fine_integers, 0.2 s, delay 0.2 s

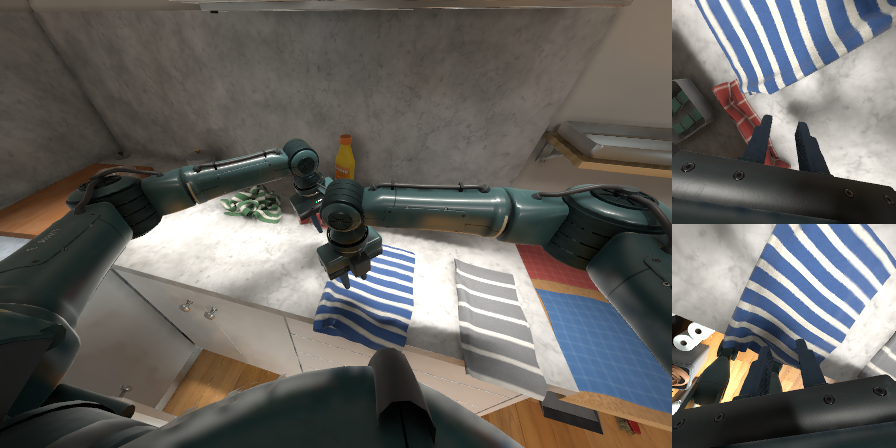R 391 37 1027, 10 -12 -99, 62 -77 15, 30. L 544 138 1027, 16 -18 -97, -63 74 -24, 30. Base. Head 12 42. Camera 111 18 1432, 73 15 -67, 21 -98 0
39073,3713,102695,28236,10061,837,3004,54402,13822,102694,-10534,28423,-3455,2983,0,0,0,2088,7334

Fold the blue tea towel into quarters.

41267,1173,103101,27182,13643,812,3004,52686,13937,103091,-14108,27178,-2395,2983,1,-1,0,2115,7328
